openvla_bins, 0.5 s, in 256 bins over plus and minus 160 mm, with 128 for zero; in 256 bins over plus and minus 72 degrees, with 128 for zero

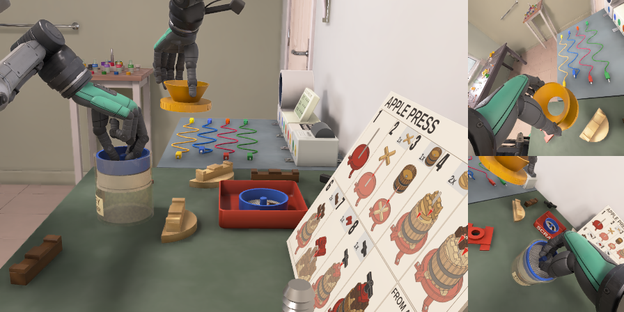R -195 -3 851, 4 94 32, 97 -11 21, 8, tips 15 35 124, 24 58 126, 6 59 125, -10 43 56, -22 42 51. L -109 -148 1050, -1 95 30, 42 28 -86, 86, tips 15 11 123, 21 -95 125, 4 -86 126, -12 -84 121, -28 -86 110. Base. Camera 355, 2 -96 -28

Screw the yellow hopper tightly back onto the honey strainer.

129 107 107 150 137 135 55 128 123 128 128 134 128 128 133 128 128 126 133 128 126 133 128 128 128 128 128 128 188 128 128 128 128 128 128 128 128 128 128 128 128 128 128 128 128 128 128
